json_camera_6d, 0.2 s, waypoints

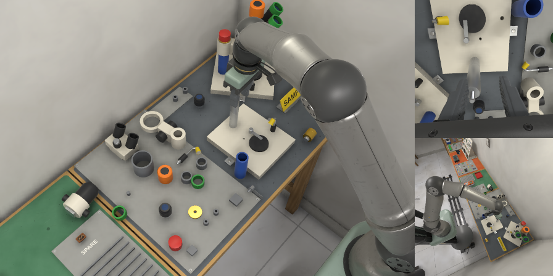R 86 -110 1203, -6 56 82, -63 62 -47, 39. Base. Camera 1118, 1 -56 -83
{"arm": {"position": [0.086, -0.110, 1.203], "rotation": [0.777, 0.547, -0.312, -0.626, 0.620, -0.472], "gripper": 0.039}, "base": [0.000, 0.000, 0.000]}

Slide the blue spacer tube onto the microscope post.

{"arm": {"position": [0.091, -0.092, 1.195], "rotation": [0.911, 0.380, -0.162, -0.402, 0.726, -0.557], "gripper": 0.039}, "base": [0.000, 0.000, 0.000]}
